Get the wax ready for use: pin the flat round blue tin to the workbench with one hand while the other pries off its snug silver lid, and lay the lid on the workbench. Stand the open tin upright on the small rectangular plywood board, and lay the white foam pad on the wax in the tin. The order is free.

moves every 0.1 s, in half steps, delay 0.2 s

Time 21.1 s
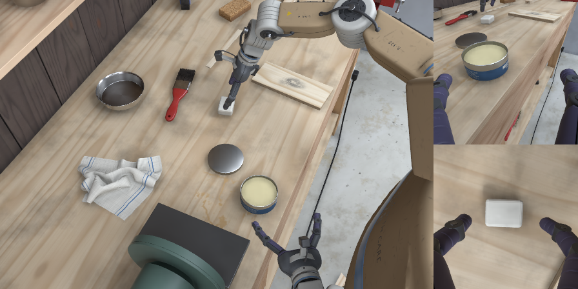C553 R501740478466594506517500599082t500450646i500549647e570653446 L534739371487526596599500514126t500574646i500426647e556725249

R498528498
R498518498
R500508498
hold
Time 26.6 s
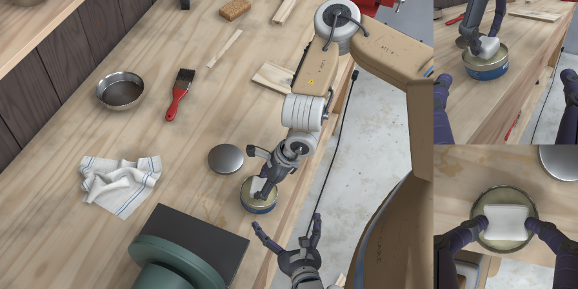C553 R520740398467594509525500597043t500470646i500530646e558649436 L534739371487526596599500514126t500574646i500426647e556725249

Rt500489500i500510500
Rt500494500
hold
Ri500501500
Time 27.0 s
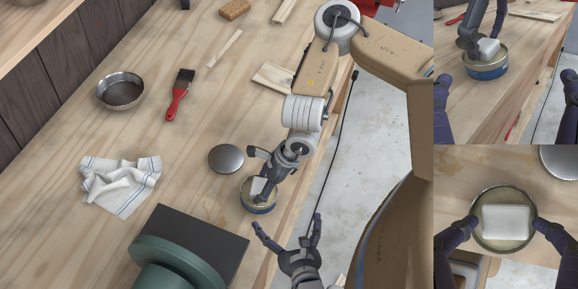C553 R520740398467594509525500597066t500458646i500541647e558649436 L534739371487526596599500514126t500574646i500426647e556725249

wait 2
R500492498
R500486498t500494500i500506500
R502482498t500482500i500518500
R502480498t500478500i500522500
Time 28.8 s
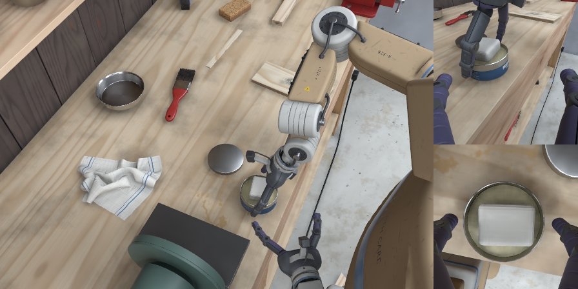C553 R520745398467594509525500597115t500434646i500565647e557654436 L534739371487526596599500514126t500574646i500426647e556725249

hold
Rt500507500i500495500
hold
Ri500495500
Ri500495500
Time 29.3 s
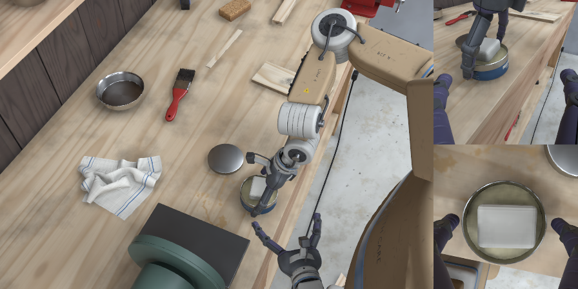C553 R520746398467594509525500597108t500438646i500563647e558655436 L534739371487526596599500514126t500574646i500426647e556725249

Rt500501500i500495500
Rt500502500i500495500
Rt500503500i500495500
Rt500503500i500495500
Rt500503500i500495500
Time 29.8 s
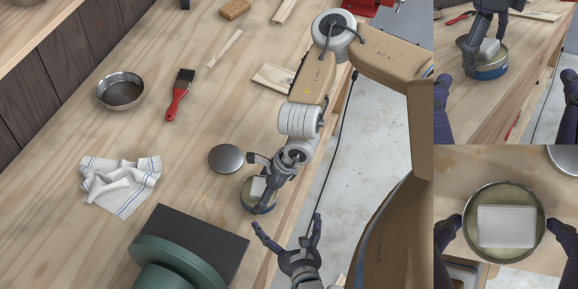C553 R520746398467594509525500597098t500442646i500556647e558655436 L534739371487526596599500514126t500574646i500426647e556725249

Rt500499500i500499500
Rt500520500i500469497
Rt500542495i500441484
Rt500556485i500426466
hold
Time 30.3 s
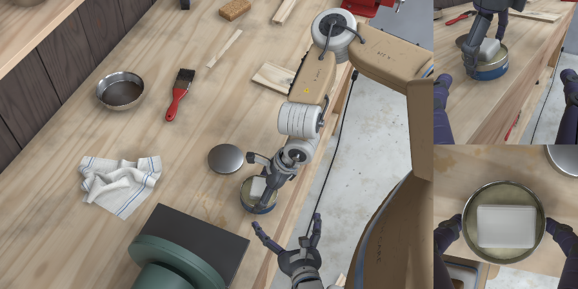C553 R520746398467594509525500597089t500445646i500551646e558655436 L534739371487526596599500514126t500574646i500426647e556725249

Rt500557483i500426464
Ri500426463
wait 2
R502482498
R502466500
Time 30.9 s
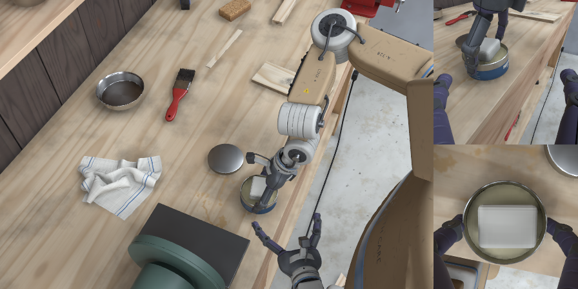C553 R520746398467594509525500597087t500447646i500551646e557655436 L534739371487526596599500514126t500574646i500426647e556725249

R503452507
R507442517500502500500
R514446539500508500500
R521456560500514500500
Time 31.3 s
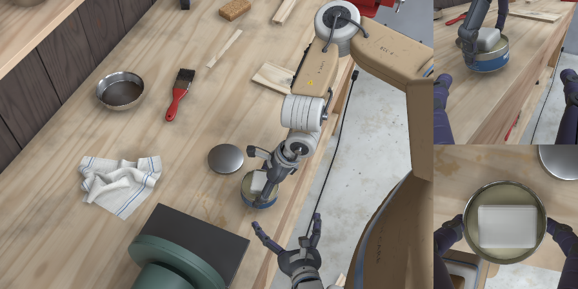C553 R520740399467594509525500597087t500447646i500551646e558651437 L534739371487526596599500514126t500574646i500426647e556725249

R528472579500516500500e571480551
R530486592500518500500e579488551
R532494598500518500500
R534496598502518500500
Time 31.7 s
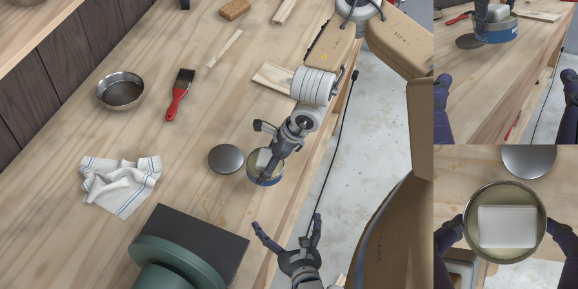C553 R524732413468594511534500594087t500447646i500551646e569644445 L534739371487526596599500514126t500574646i500426647e556725249

R532494596502518500500
R532494598500518500500
R532494596500518500500
R532494598502518500500
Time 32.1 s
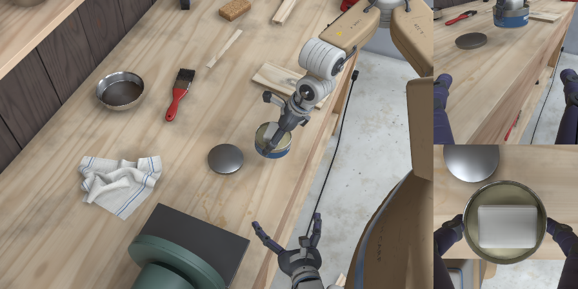C553 R530732431469594515544500590087t500447646i500551646e587645454 L534739371487526596599500514126t500574646i500426647e556725249

R532496596502518500500
R532494596502518500500e550504506
R532494596502520498500e542500502
R530494594502518500500e534504501
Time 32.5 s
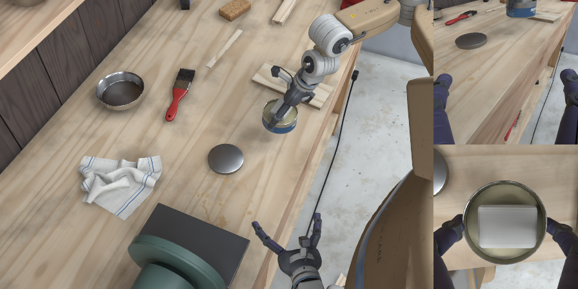C553 R537732455471594519557501582087t500447646i500551646e603648457 L534739371487526596599500514126t500574646i500426647e556725249

R532496596500518500500e530508501
R532494596500518500500e524504500
R529492587502518500500e512502500
R526494581502516500500e508500499
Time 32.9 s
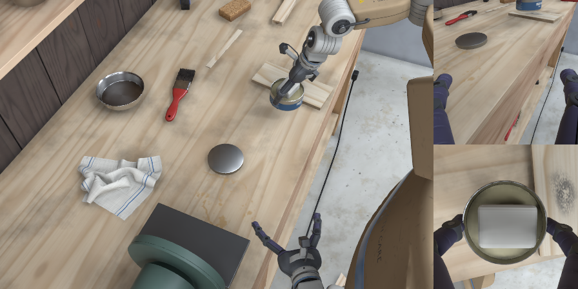C553 R544732475475594522567501574087t500447646i500551646e612648458 L534739371487526596599500514126t500574646i500426647e556725248

R525498573502514500500
R523500562502510500500
R518508553502506500500
R514516539
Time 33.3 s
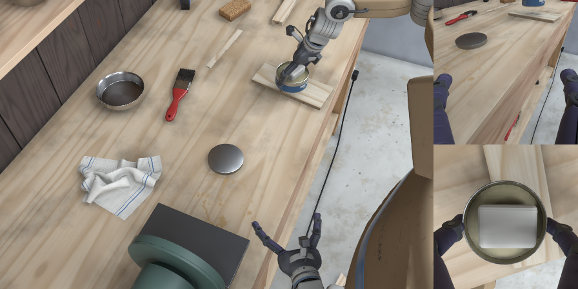C553 R549732492477594525574501567087t500447646i500551646e613649458 L534739371487526596599500514126t500574646i500426647e556725248

R509522524
R504522511
R502514500
hold
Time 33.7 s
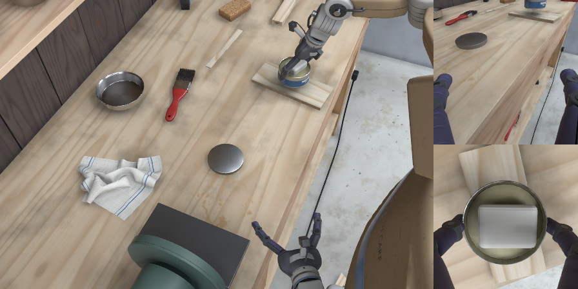C553 R552736500477594525575501566087t500447646i500551646e612650458 L534739371487526596599500514126t500574646i500426647e556725248

hold
hold
hold
hold
R501494496
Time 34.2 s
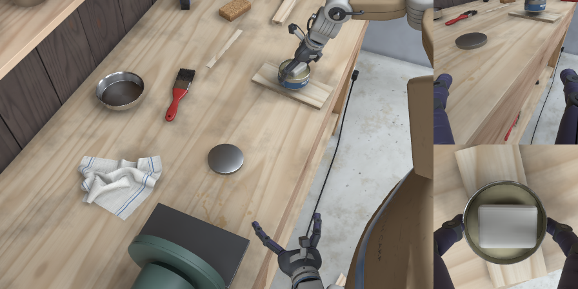C553 R552739500477594525575500566087t500447646i500551646e611651458 L534739371487526596599500514126t500574646i500426647e556725248

hold
hold
R501494496
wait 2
R503506496
R503516496
R502518498
R500514498t500544492i500438479
R500508498t500515500i500477499
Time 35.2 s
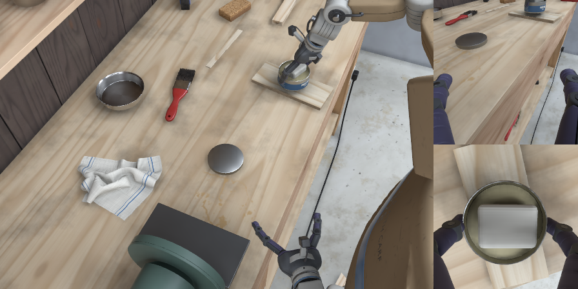C553 R552741500477594525575500566087t500447646i500551646e611652458 L534739371487526596599500514126t500574646i500426647e556725248

Rt500499500i500501500
Rt500497500i500503500
Rt500495500i500504500
Rt500485499i500515500
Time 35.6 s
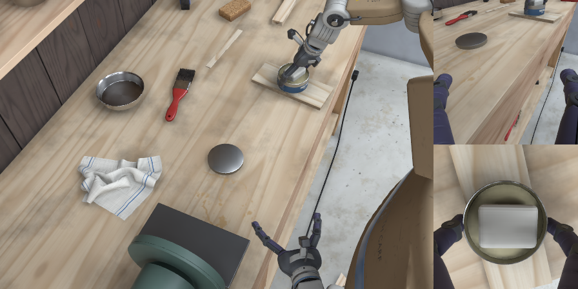C553 R551743500477594526575500566090t500446646i500553647e610653458 L534739371487526596599500514126t500574646i500426647e556725248

Rt500487500i500513500
Rt500494500i500507500
Rt500501501
hold
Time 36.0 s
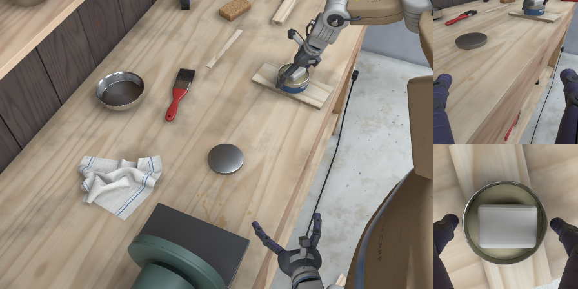C553 R551743500477594526575500566111t500435646i500563647e610653458 L534739371487526596599500514126t500574646i500426647e556725248

hold
Rt500501500
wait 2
R503480494
R505462493
R512446488
R519436483t500494500i500506500
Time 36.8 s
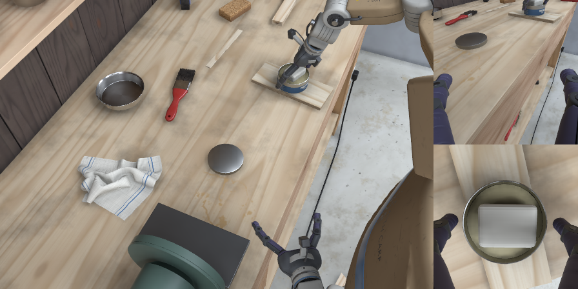C553 R552742500477594526575500566116t500434646i500566647e611653458 L534739371487526596599500514126t500574646i500426647e556725248

R533430471t500492500i500508500
R546428461
R558438452
R562450449
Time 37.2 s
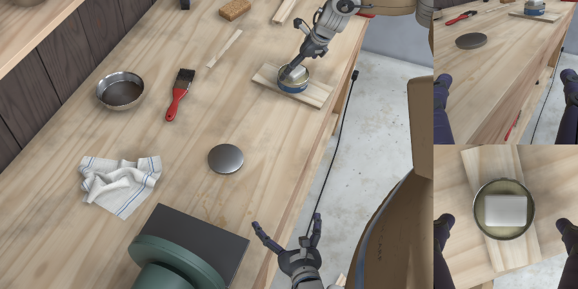C553 R555731497477594526575500566126t500428646i500572647e618650457 L534739371487526596599500514126t500574646i500426647e556725248

R558460450
R551468455
R540478466
R530484474e524498489 Le500502502
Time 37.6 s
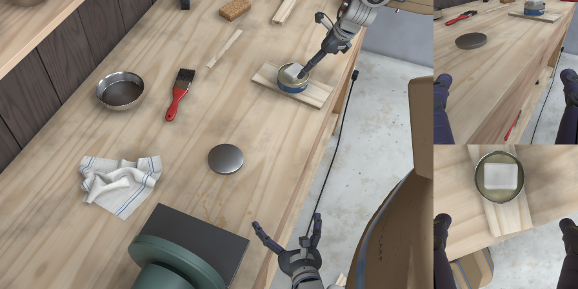C553 R567720488477594526575500566126t500426646i500574647e633651454 L534739371487526596599500514126t500574646i500426647e556725248

R521486479e519490493
R519488483e515486492 Le500500502
R509488491
hold
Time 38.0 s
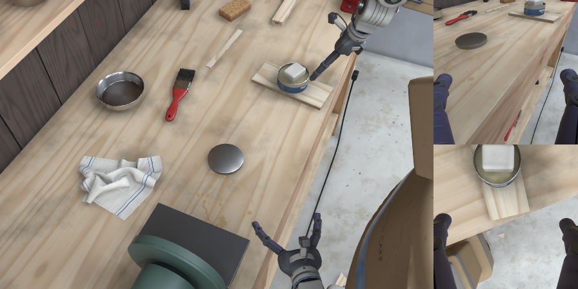C553 R574717482477594526575500566126t500426646i500574647e639652451 L534739371487526596599500514126t500574646i500426647e556725249

hold
hold
hold
hold
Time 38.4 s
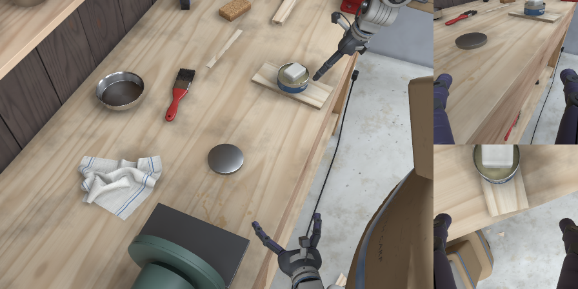C553 R575716482477594526575500566126t500426646i500574647e640651451 L534739371487526596599500514126t500574646i500426647e556725248

hold
hold
hold
hold
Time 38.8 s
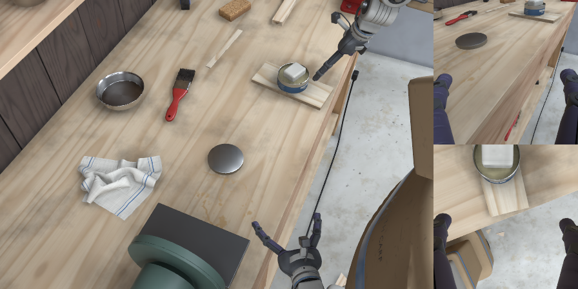C553 R575716482477594525575500566126t500426646i500574647e640651451 L534739371487526596599500514126t500574646i500426647e556725248

hold
hold
hold
hold
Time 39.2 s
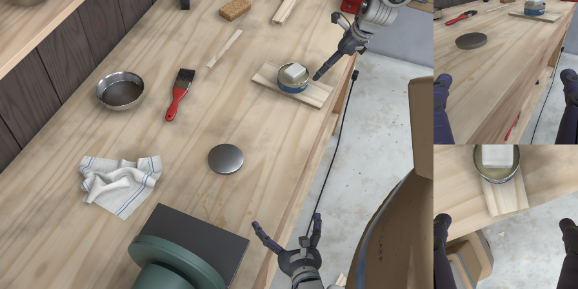C553 R575716482477594525575500566126t500426646i500574647e640651451 L534739371487526596599500514126t500574646i500426647e556725248

done
